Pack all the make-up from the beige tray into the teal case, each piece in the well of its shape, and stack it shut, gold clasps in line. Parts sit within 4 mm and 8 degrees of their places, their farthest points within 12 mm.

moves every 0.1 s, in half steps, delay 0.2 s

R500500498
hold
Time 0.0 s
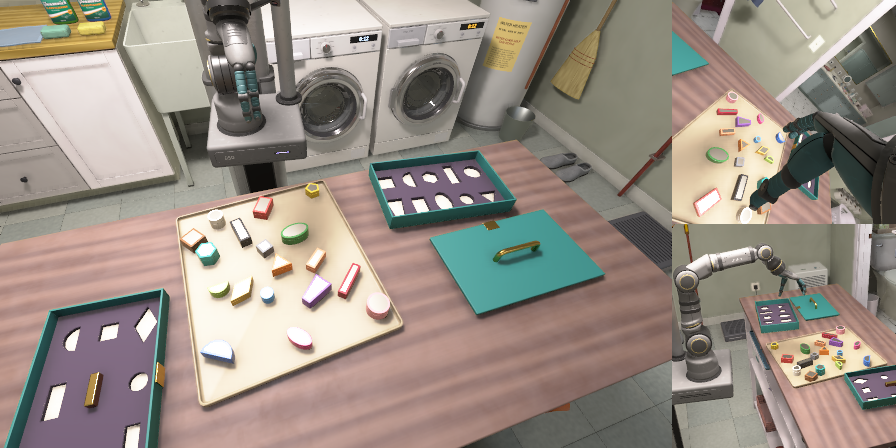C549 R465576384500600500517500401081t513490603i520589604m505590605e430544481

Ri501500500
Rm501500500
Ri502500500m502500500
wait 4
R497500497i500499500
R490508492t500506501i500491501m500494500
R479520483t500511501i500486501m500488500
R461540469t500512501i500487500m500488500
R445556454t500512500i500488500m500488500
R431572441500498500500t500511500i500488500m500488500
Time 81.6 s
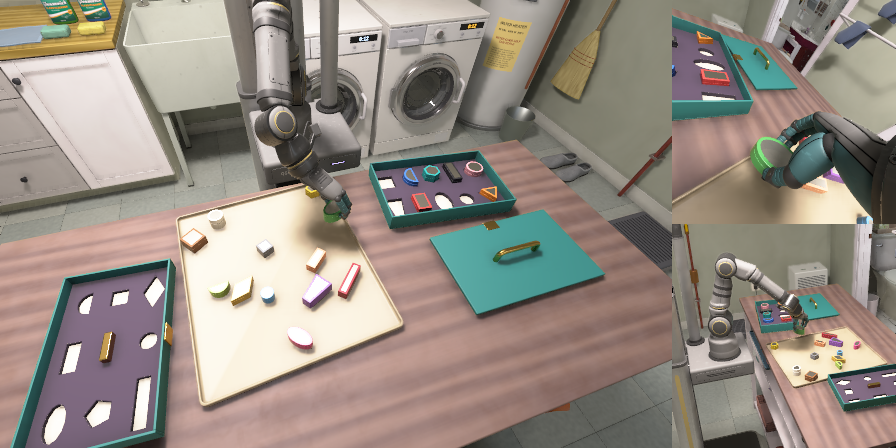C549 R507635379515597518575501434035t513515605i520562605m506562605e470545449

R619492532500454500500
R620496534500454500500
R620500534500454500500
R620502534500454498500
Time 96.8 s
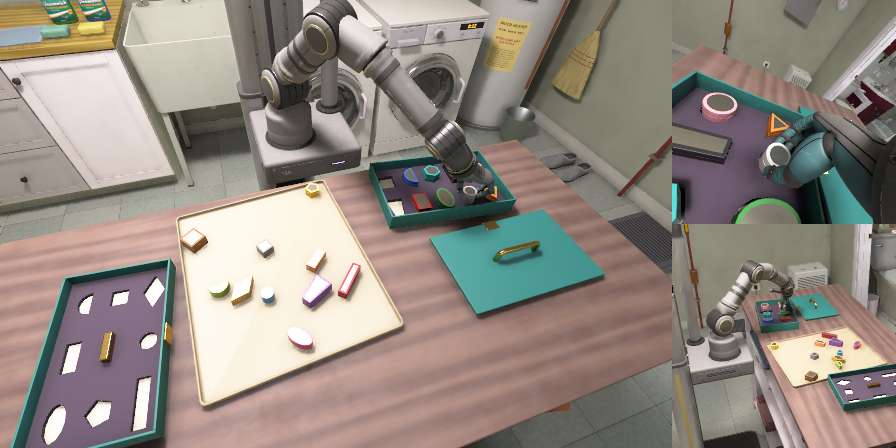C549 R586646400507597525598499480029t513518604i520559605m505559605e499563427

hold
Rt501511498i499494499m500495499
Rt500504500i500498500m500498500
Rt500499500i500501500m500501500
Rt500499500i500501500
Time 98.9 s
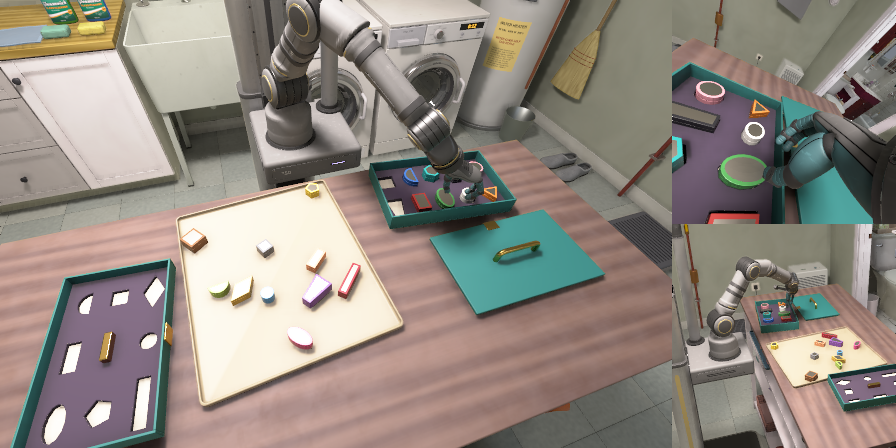C549 R567636386505599516596500472034t513516604i520563605m505562605e489556431

R387496419484514510500
R386498417484516510500
R386500417486516510500
R386500417486516512500
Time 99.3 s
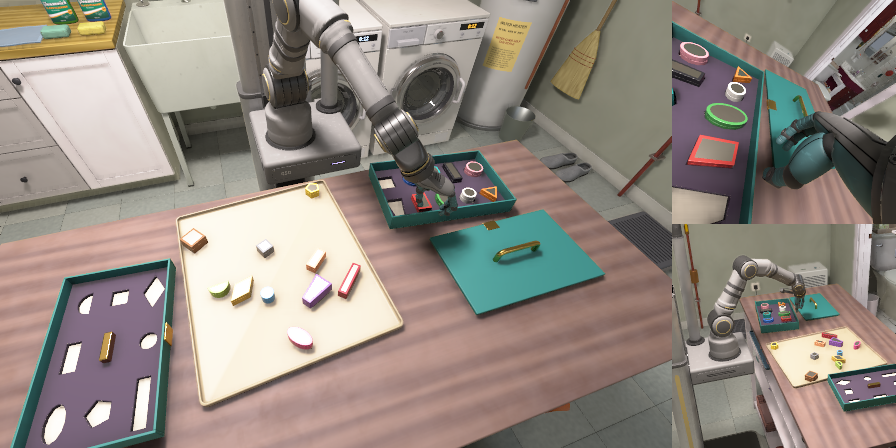C549 R550635374501600509593502464035t513516604i520563605m505563605e483553433

R387502419486516512500
R387504419486516512500
R387506419486516512500
R386508417486516512500
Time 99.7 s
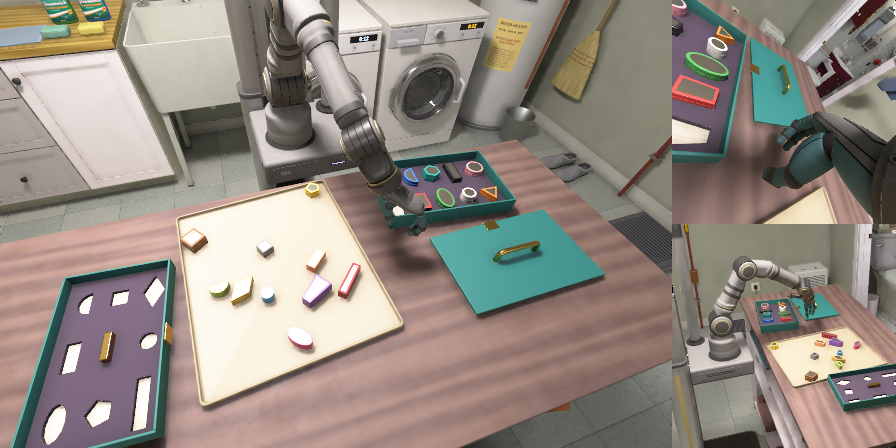C549 R532635361495600501589505456035t513516604i520563605m505563605e478552432

R388510417487516514500
R388510417487516514500
R391512418487516514500
R389514421487516514500e490520469
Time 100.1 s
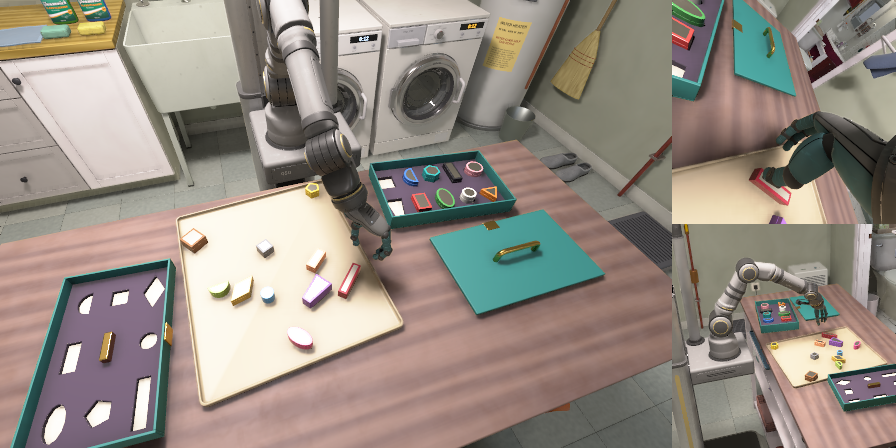C549 R513637347488599495585507447035t513516604i520563605m505563605e475554428

R397514425488514511500
R406514431490512511500
R426512444492510508500
R447510460494508508500
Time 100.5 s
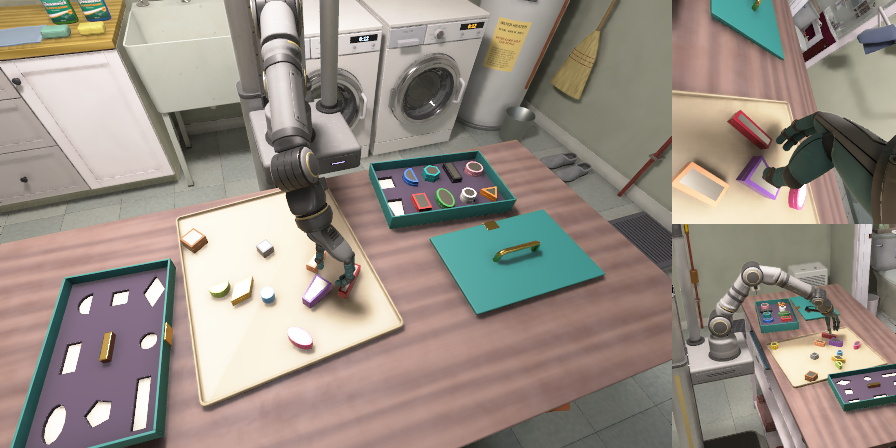C549 R495639334481598490579509440035t513516604i520563605m505563605e473558423

R469504477
hold
R495500497
hold
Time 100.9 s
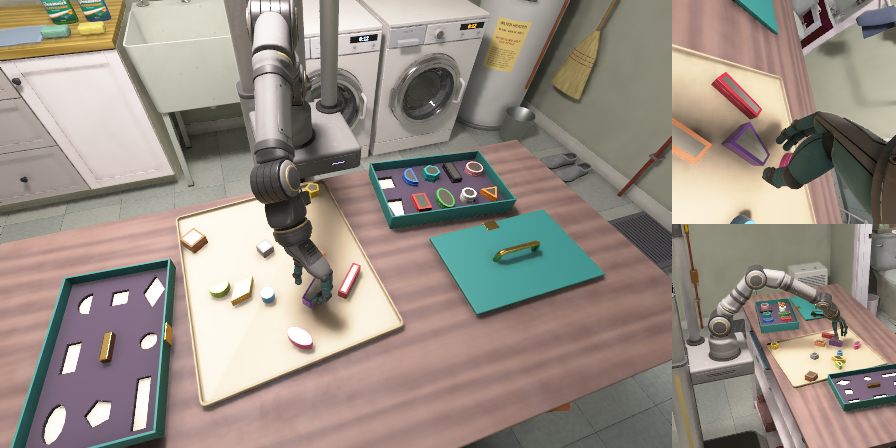C549 R488640329477597488577510437035t513516604i520563605m505563605e472560420

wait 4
R502500501
hold
hold
hold
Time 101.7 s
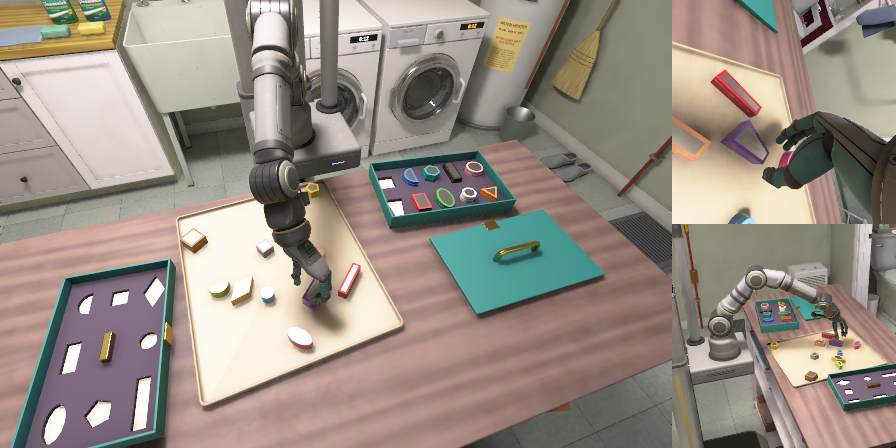C549 R488640329477597488577510437035t513516604i520563605m505563605e472560420

hold
R500508500
R500520500
R500532500
R500538500t500502500i500497500m500497500
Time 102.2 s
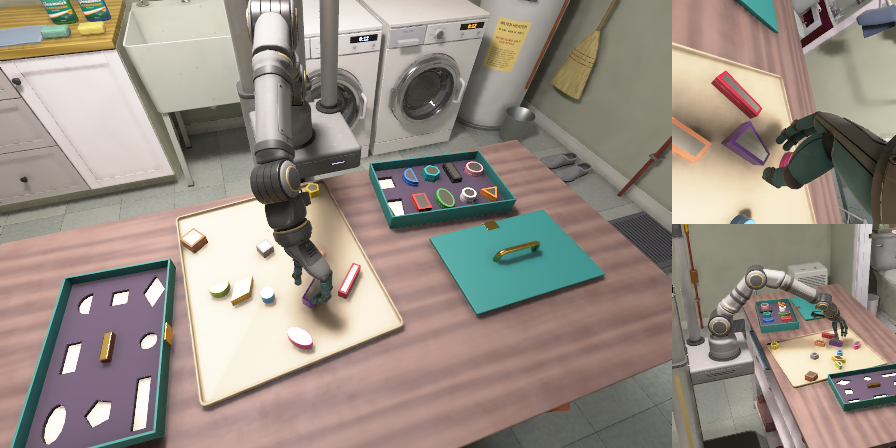C549 R489642329477597488577510437035t513516604i520563605m505563605e472560420

R500536500t500505500i500495500m500495500
R500528500i500495500m500495500
R500518500t500504500i500494500m500495500
Rt500504500i500494500m500495500
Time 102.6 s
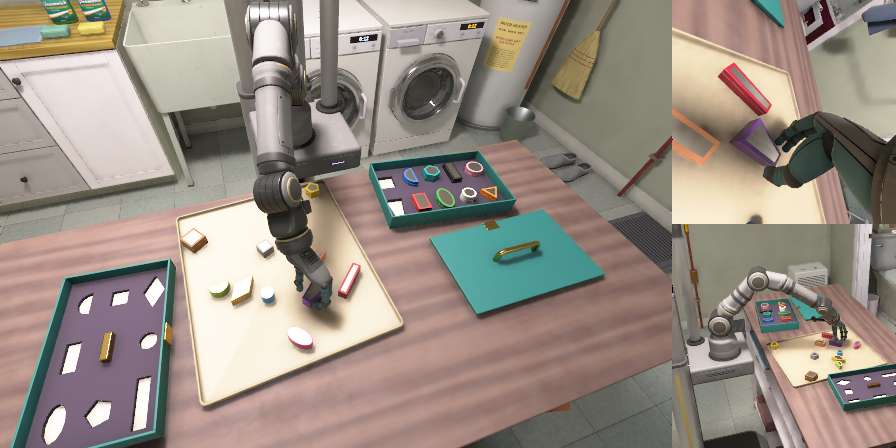C549 R489648329477597488577510437027t513519604i520559605m505559605e472562418

R498504500i500494500m500495500
Rt500499500i500499500m500495500
Rm500495500
Rt500502499i500497499m500499499
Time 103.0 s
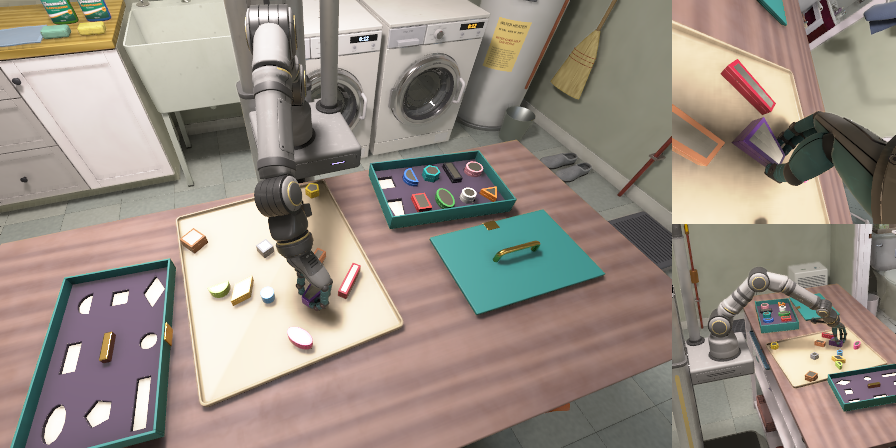C549 R489649329477597488577510437021t513520605i520555606m505554606e471562418

Rt501509499i499494499m500499499
Rt501514497i499493498m500497498
R502492500t501516496i499492498m500495498
R503480503
R511464512500496500500i499491498m500494498
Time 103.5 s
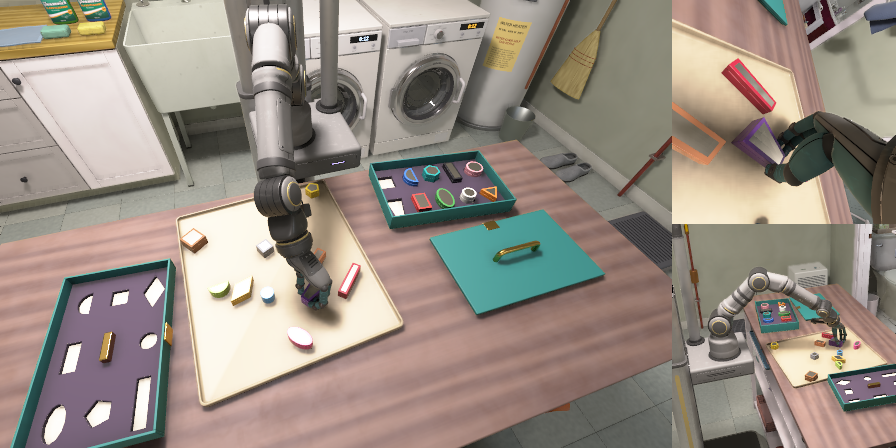C549 R489649329477597488577510437019t513522604i520554606m505552605e471562418

R524448529500490500500i498491497
R543440547500480500500
R560438567500472500500
R572446581500466500500
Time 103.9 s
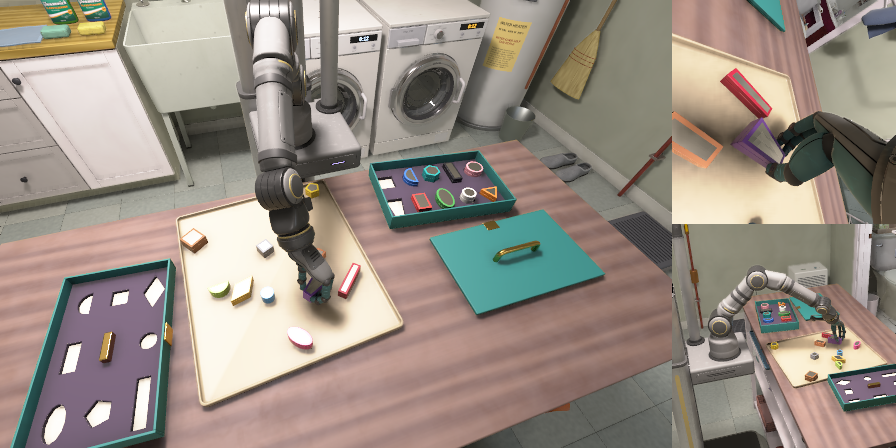C549 R491643332477597487579510439018t512522604i520553606m506552605e472558422

R581456591500464500500
R584466594502464500500
R586474596502464500500
R586482596502464500500
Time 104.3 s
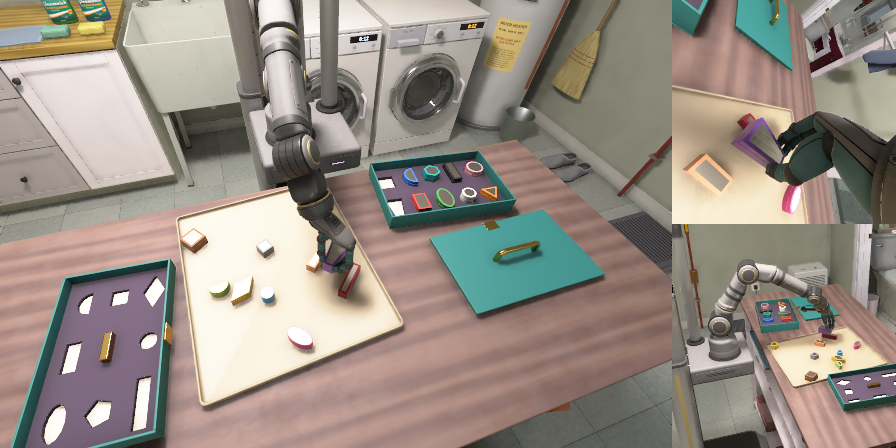C549 R503634345480596482589510455018t512522604i520553606m506552605e473551433

R586488596500462500500
R586494596500462500500
R586498596502462500500
R586504596502464500500
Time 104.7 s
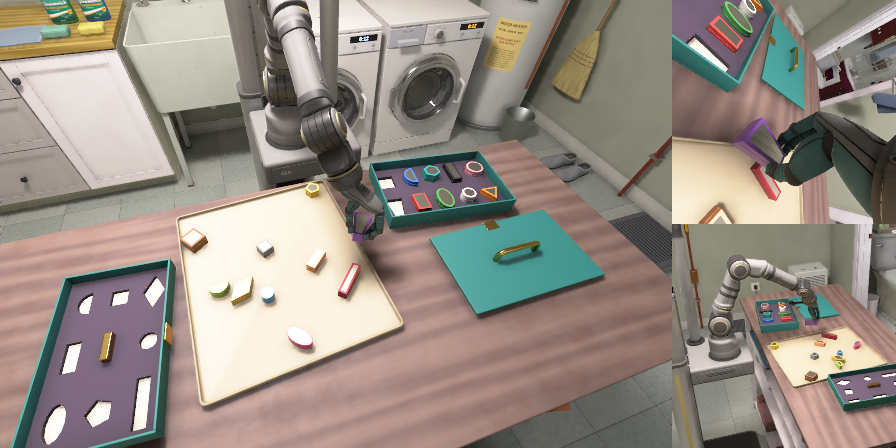C549 R518631361484596479596510474018t512522604i520553606m506552605e474548441

R586510594502464500500
R580520589500466500500
R572530581500468500500
R555536562502472500500
